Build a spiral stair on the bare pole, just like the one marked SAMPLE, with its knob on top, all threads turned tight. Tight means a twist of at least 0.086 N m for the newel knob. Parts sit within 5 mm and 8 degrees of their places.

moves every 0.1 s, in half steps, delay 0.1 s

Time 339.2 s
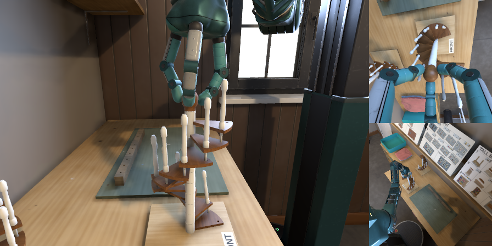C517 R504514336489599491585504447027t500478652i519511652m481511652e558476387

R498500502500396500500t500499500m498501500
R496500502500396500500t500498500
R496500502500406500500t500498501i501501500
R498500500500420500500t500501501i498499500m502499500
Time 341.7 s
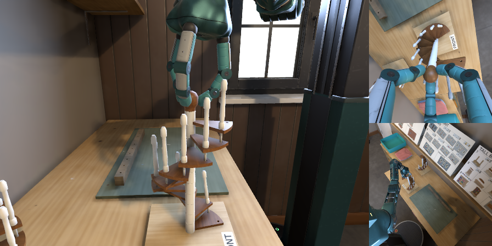C517 R504514337486599495562505422022t500480652i517510652m483510652e556468382

Rt500502499i498498499m502498499
R500498500500498500500t500499500i501500500m499500500
R500500500500488500500t500499500
R500500500500476500500t500498500i501501500m499501500
R500500502500454500500t500498500i502501500m498501500
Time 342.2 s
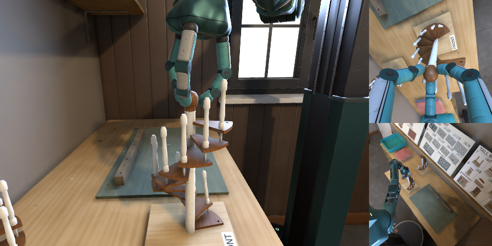C517 R504514337487599494567505426025t500479652i519511652m482510652e557469383

R498500502500432498500
R498502502500412498500t500499500m498501500
R498500502500400500500t500498500m498501500
R498500502500396502500i501501500m498501500
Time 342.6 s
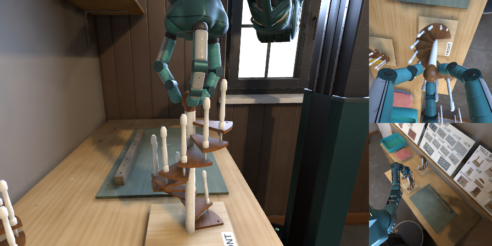C517 R504514336493599488596504472030t500477652i521512652m480511652e558479389

R498500502500398500500
R498500502500406500500
R498500500498420500500t500502500i498499500m502499500
R498500500498442500500t500504500i496498500m504498500
